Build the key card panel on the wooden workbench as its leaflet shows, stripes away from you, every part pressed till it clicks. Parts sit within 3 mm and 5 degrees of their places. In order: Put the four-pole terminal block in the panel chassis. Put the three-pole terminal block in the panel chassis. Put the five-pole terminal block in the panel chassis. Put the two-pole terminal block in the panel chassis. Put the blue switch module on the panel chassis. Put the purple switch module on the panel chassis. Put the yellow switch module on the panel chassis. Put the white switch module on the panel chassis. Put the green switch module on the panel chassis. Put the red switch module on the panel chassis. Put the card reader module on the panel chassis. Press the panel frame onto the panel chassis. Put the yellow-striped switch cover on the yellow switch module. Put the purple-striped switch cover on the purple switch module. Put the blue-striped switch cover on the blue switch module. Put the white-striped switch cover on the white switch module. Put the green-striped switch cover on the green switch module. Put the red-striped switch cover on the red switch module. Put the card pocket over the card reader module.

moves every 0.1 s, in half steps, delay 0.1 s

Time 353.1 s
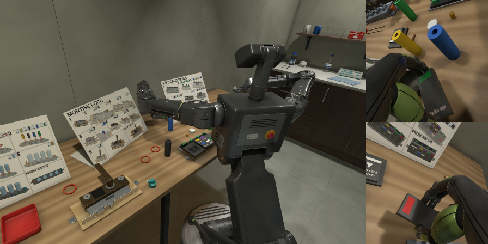C531 R592642559500600500461499592036t515523624i523574625m506574625r490543556l478541551e675576524 L468658539500600500400500500084t515502625i524403625m506403625r490458556l478460552e459605470

R485474485500522500500 L485410448500496500500
R494486491500512500500 L497406454500496498500
R499496496 L511404463498496498500
L526404478498496500500
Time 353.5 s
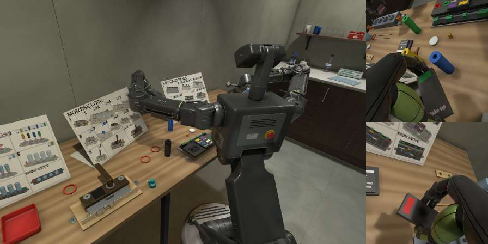C531 R589638556500600500475500597036t515523624i523574625m506574625r490543556l478541551e671572525 L466639529500600500400500497084t515502625i524403625m506403625r490458556l478459551e455599460

L541406490500496500500e500464498
L555414501500494500500
L562430506
L555490507498498500500
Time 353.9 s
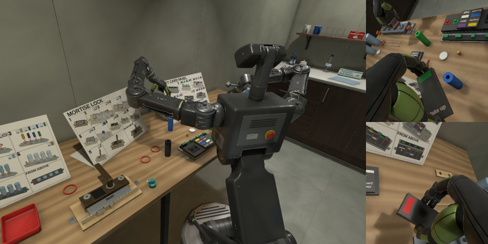C531 R589638556500600500475500597036t515523624i523574625m506574625r490543556l478541551e671572525 L475619527500600500400500493084t515502625i524403625m506403625r490458556l478459551e455592460

L540552504498498500500
Rt502519496m500490497 L521580502500498498500
L506578499
L500562498
